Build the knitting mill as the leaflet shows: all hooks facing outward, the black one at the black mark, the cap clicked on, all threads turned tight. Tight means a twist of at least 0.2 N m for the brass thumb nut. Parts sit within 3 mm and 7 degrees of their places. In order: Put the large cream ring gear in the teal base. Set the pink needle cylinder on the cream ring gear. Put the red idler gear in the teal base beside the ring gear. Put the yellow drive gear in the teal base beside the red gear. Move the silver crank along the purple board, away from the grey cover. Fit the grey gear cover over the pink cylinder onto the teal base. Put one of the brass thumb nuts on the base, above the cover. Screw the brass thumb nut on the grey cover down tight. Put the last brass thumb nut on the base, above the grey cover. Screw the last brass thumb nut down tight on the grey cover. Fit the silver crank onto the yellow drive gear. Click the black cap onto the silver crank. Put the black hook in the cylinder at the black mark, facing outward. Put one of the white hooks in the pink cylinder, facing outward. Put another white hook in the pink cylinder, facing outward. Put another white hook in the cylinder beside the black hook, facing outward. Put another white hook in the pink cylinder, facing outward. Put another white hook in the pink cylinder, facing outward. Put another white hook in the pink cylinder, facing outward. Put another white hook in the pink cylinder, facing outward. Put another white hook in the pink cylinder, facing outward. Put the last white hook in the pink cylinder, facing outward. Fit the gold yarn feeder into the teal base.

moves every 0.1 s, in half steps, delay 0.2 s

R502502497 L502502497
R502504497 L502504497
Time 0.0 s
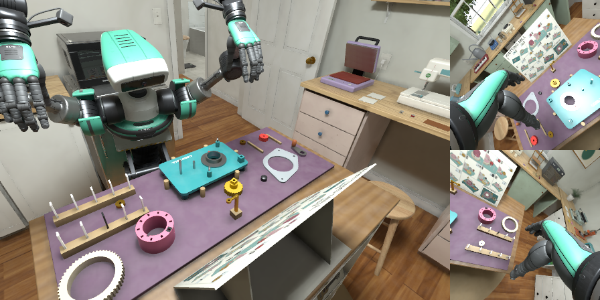C535 R409561364500600499545499410096t515488623i521606624m504606625r487607622l472604602e348574410 L518553425500600500455500589096t515512623i521394624m504394625r487393622l472396602e517570498

hold
R501504496e476488510 L503504495e506488523
Re472482512 Le509482529
R502502497e466476513 L501502496e512478535
Re468478511 Le514478536
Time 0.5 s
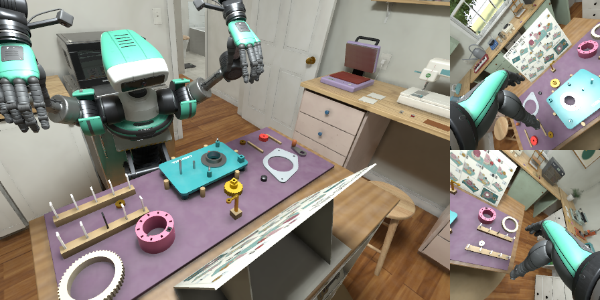C535 R409561364500600499545499410096t515488623i521606624m504606625r487607622l472604602e348574410 L518554425500600500454500589096t515512623i521394624m504394625r487393622l472396602e517570498

Re465474515 Le512476538
Re462472515 L503506495e514472539
Re461468517 Le514470542
Re460466518 Le512466545
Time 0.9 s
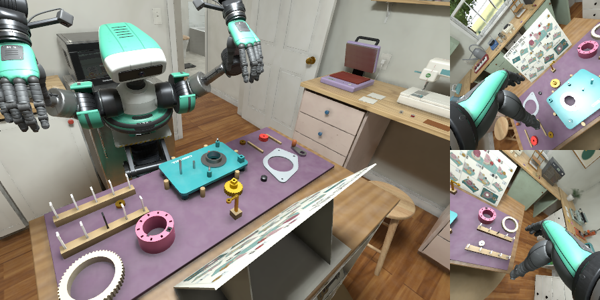C535 R410561364500600499545499411096t515488623i521606624m504606625r487607622l472604602e344570411 L518553425500600499454501589096t515512623i521394624m504394625r487393622l472396602e519566502

Re460466518 Le512468542
Re462464519 Le510466544
Re461464521 Le509466543
Re463466521 Le507466542
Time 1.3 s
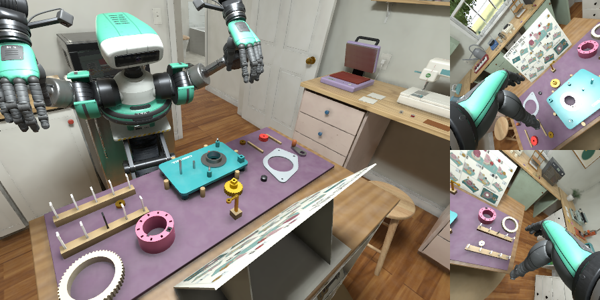C535 R409561364500600499545499411096t515488623i521606624m504606625r487607622l472604602e339565413 L518553425500600500454501589096t515512623i521394624m504394625r487393622l472396602e521561507

Re464468519 Le507470539
Re464468519 Le507468539
R502502497e466464520 L502502497e505466541
Re466464520 Le505466541
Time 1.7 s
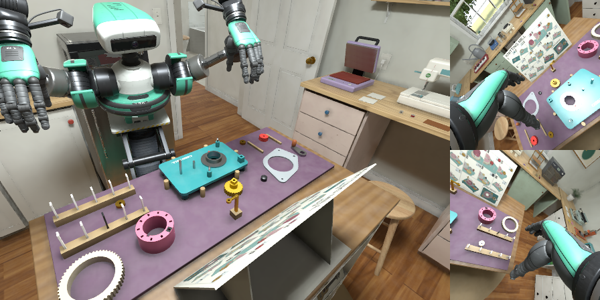C535 R409561364500600499545499410096t515488623i521606624m504606625r487607622l472604602e336558415 L518554425500600500454500589096t515512623i521394624m504394625r487393622l472396602e522555511

Re466466520 L502502497e505466541
R502500497e466464520 Le505464541
Re468462521 L501502496e504464540
Re469470520 Le503472537
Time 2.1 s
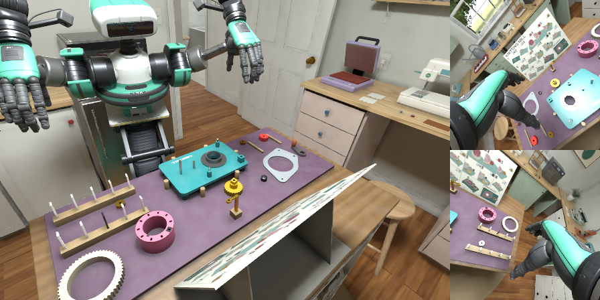C535 R409561364500600499545499411096t515488623i521606624m504606625r487607622l472604602e333552417 L518553425500600500454500589096t515512623i521394624m504394625r487393622l472396602e523549515

Re471478516 L502502497e504480532
R501502496 Le503486530
L502496497
R502500497
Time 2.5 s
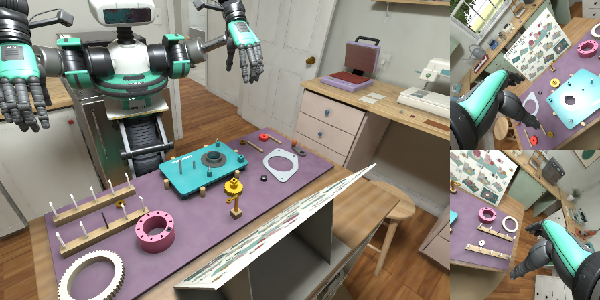C535 R409561364500600499545500411096t515488623i521606624m504606625r487607622l472604602e331546419 L518554426500600500454500589096t515512623i521394624m504394625r487393622l472396602e523543518

L501498496
hold
R502500497
hold
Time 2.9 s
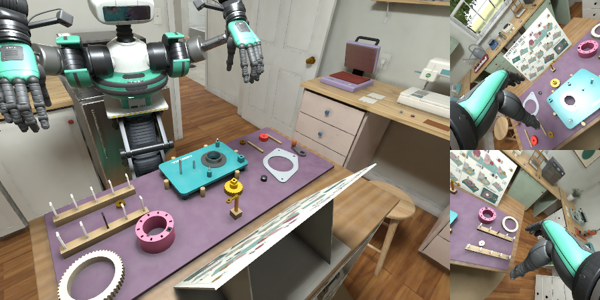C535 R409561364500600499545499411096t515488623i521606624m504606625r487607622l472604602e330546419 L518553425500600500454500589096t515512623i521394624m504394625r487393622l472396602e523542519

hold
E498503
E488521
E473550
E459577
E453586
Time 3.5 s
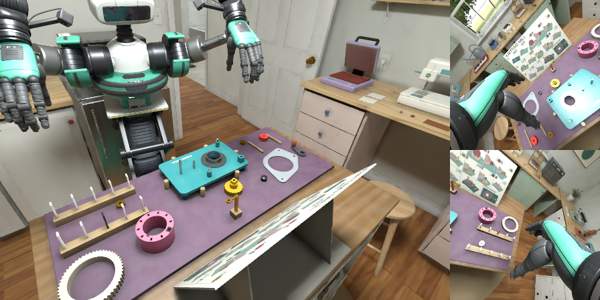C535 R409561364500600499545499411096t515488623i521606624m504606625r487607622l472604602e330546419 L518553425500600500454501589096t515512623i521394624m504394625r487393622l472396602e523542519

E461571
hold
hold
hold
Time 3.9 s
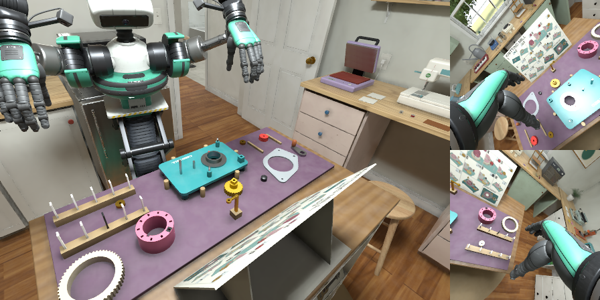C535 R409561364500600499545499411096t515488623i521606624m504606625r487607622l472604602e330546419 L518553425500600499454501589096t515512623i521394624m504394625r487393622l472396602e523542519

hold
hold
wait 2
B502501502
B508505509
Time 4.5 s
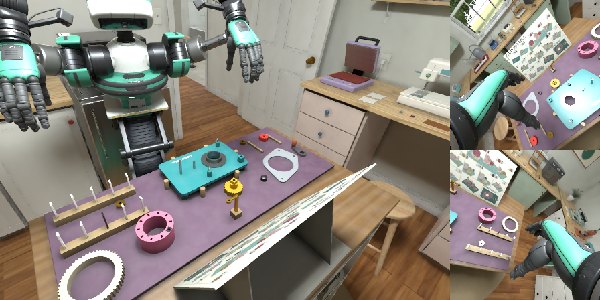C535 R409561364500600499545499411096t515488623i521606624m504606625r487607622l472604602e330546419 L518553425500600499454501589096t515512623i521394624m504394625r487393622l472396602e523542519

B517511520
B526517529
B532520536
B535522539
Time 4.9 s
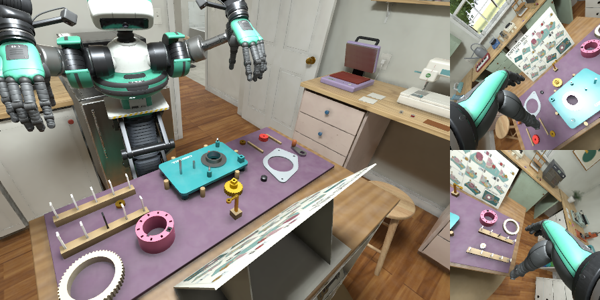C535 R415560363501600499547499412096t515488623i521606624m504606625r487607622l472604602e336545416 L522552427501600499452501588096t515512623i521394624m504394625r487393622l472396602e526542520

B535522540
B532521536
B526517530
B518512521
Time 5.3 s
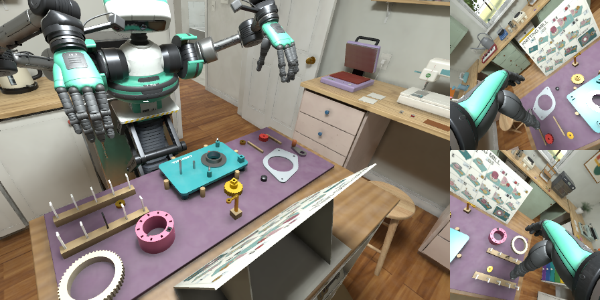C535 R447561357500600499556500417096t515488623i521606624m504606625r487607622l472604602e361546401 L547554431500600500443500582096t515512623i521394624m504394625r487393622l472396602e539542525

B510506511
hold
hold
hold
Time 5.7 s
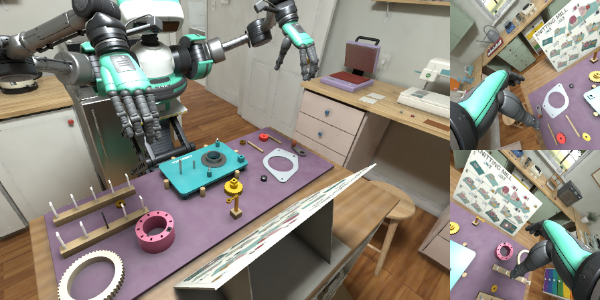C535 R466561356499600499561500421096t515488623i521606624m504606625r487607622l472604602e377545394 L561554436500600500438500579096t515512623i521394624m504394625r487393622l472396602e546542529

hold
hold
hold
hold
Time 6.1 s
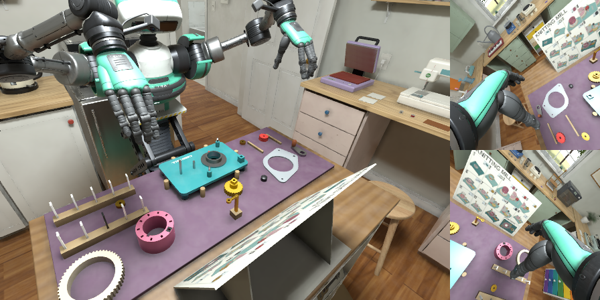C535 R465561356500600499561499421096t515488623i521606624m504606625r487607622l472604602e377545394 L560553437501600499438501579096t515512623i521394624m504394625r487393622l472396602e547542529

hold
R502502497 L502502497
R502504497
hold
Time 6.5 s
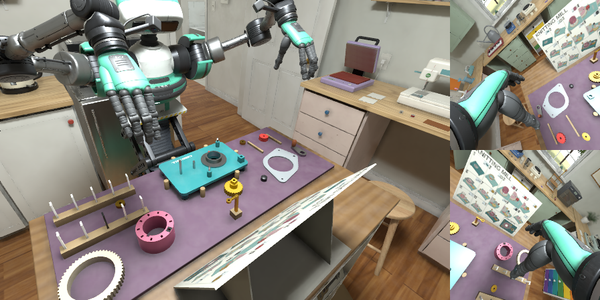C535 R465561355500600499561499421096t515488623i521606624m504606625r487607622l472604602e377545394 L560553436500600500438501579096t515512623i521394624m504394625r487393622l472396602e547542529

hold
hold
hold
hold
R506502495
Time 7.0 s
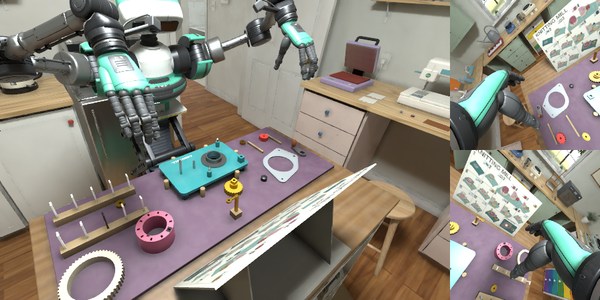C535 R465561356500600499561499421096t515488623i521606624m504606625r487607622l472604602e377546394 L560553436500600500438501579096t515512623i521394624m504394625r487393622l472396602e547542529

R507502493 L505504493
hold
R505502496
hold
hold
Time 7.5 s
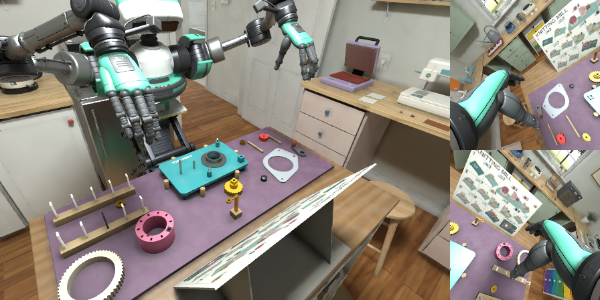C535 R465561355500600499561499421096t515488623i521606624m504606625r487607622l472604602e377546394 L560554436500600500438501579096t515512623i521394624m504394625r487393622l472396602e547542529

R502502497
hold
R508504498503500495500
R519506501508500488500
R529508503515500481500
R540510508523500474500
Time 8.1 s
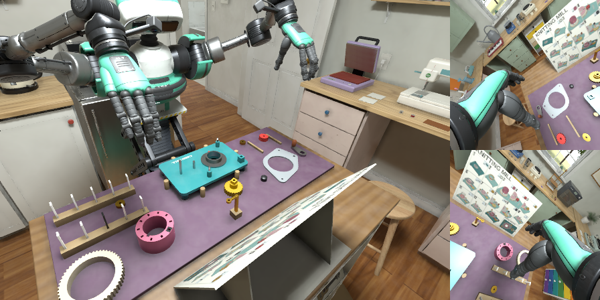C535 R466561355501600500561499421096t515488623i521606624m504606625r487607622l472604602e377546394 L560554436500600500438501579096t515512623i521394624m504394625r487393622l472396602e547542529

R551508511528500466500e477512501
R559502514534502458500e474512502
R565494515542506449500e473518501
R569482516551510443500e474524499
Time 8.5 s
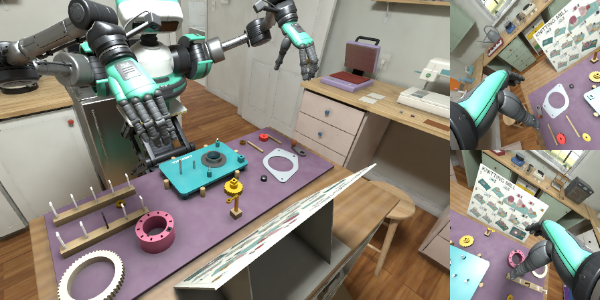C535 R474562358518597513561499421096t515488623i521606624m504606625r487607622l472604602e378548393 L560554436500600500438501579096t515512623i521394624m504394625r487393622l472396602e547542529

R572470515563514436500e474526499
R571452513575518430500
R566438506590522426500
R556426497606526423500
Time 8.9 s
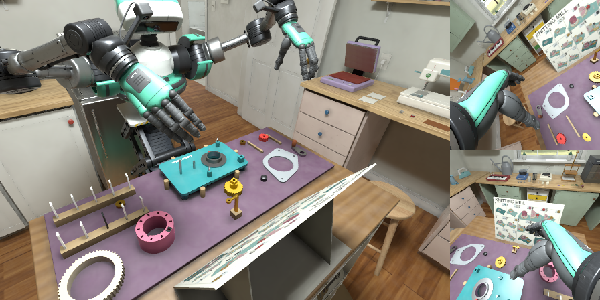C535 R488558363553575540557504418096t515488623i521606624m504606625r487607622l472604602e378553392 L560553436500600499438501579096t515512623i521394624m504394625r487393622l472396602e547542529

R540418484624526422500
R523420467640524424500
R505432447650518426500
R487454428655514429500
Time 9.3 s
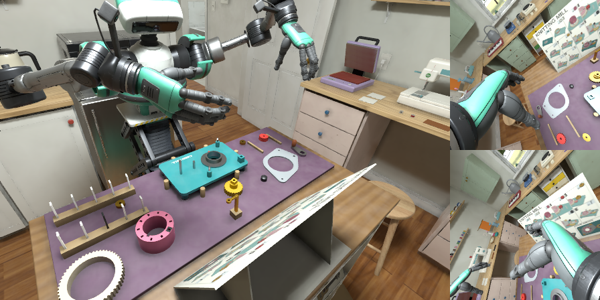C535 R500541364583501556552534422096t515488623i521606624m504606625r487607622l472604602e379562390 L560554436500600500438501579096t515512623i521394624m504394625r487393622l472396602e547542528

R471484412660510430500
R456516395664508431500
R444554379668508428500e470554511
R430588365670514425500e469548513
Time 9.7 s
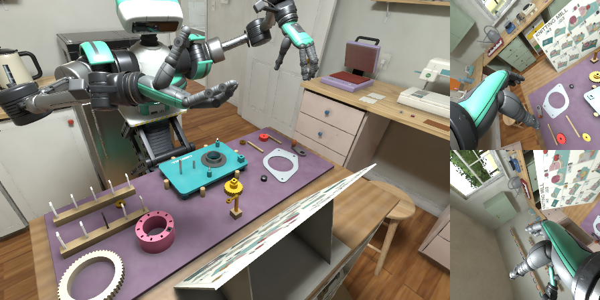C535 R498527350566425502572563471096t515488623i521606624m504606625r487607622l472604602e378573390 L560554436500600500438501579096t515512623i521394624m504394625r487393622l472396602e547542529

R418620361666524424500e467538513
R411640368655532429500e468524512
R407642385641540436500e470510508
R409634406627544446500e474498506
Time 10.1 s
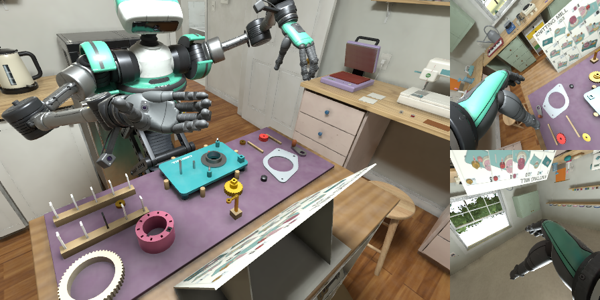C535 R482544322525452416596520517096t515488623i521606624m504606625r487607622l472604602e377584391 L560554436500600500438501579096t515512623i521394624m504394625r487393622l472396602e547542529

R412622430613544456500e476488503
R421606453601542462500e474478502
R427592472593538467500e476478500
R437576489585534471500e478478500
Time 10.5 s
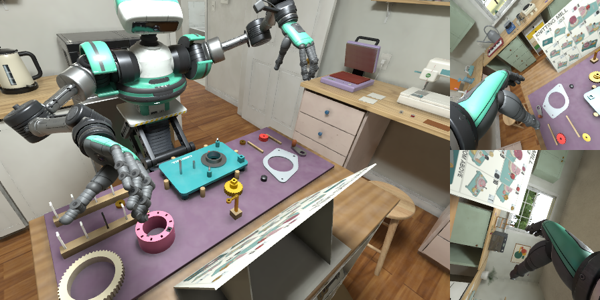C535 R462574303494534406596477485096t515488623i521606624m504606625r487607622l472604602e377586392 L560553436500600499438501579096t515512623i521394624m504394625r487393622l472396602e547542529

R450560502577530475500e477478501
R460546512569526477500e474476502
R468536519562522480500e471478504
R475524522554518481500e472480502
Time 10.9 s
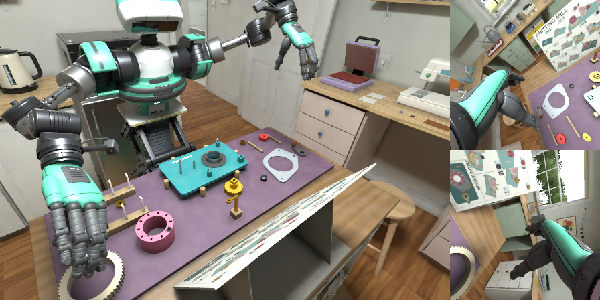C535 R448591302487583445582478448096t515488623i521606624m504606625r487607622l472604602e377582391 L560553436500600500438501579096t515512623i521394624m504394625r487393622l472396602e547542529

R483516522546516486500e473484504
R486512520540512488500e472486505
R491506516531508490500e473488504
R496504509523506491500e469490506
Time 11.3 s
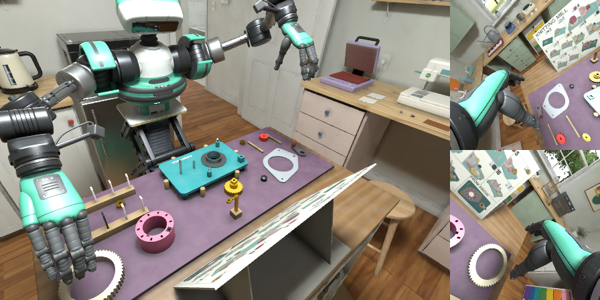C535 R443597309494598482572491431096t515488623i521606624m504606625r487607622l472604602e378579390 L560554436500600500438501579096t515512623i521394624m504394625r487393622l472396602e547543529

R499504504513504495500
hold
hold
hold
